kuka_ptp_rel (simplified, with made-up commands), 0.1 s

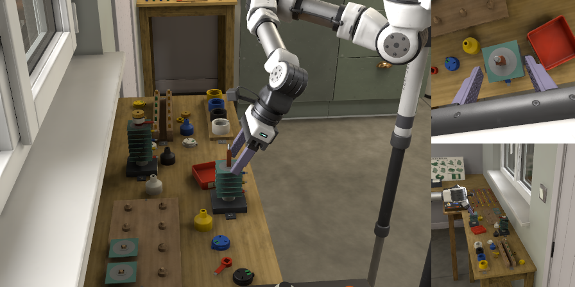R joints 34 102 -100 131 -117 80 102, 665 178 121, 50 -1 -87, -1 -100 1, 68. Torso joints 658. Base. Camera 795 1219 737, -7 -87 -48, -100 8 0

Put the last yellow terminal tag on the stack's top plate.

PTP_REL {A1 1.19, A2 0.45, A3 1.08, A4 2.08, A5 0.97, A6 0.83, A7 1.08}
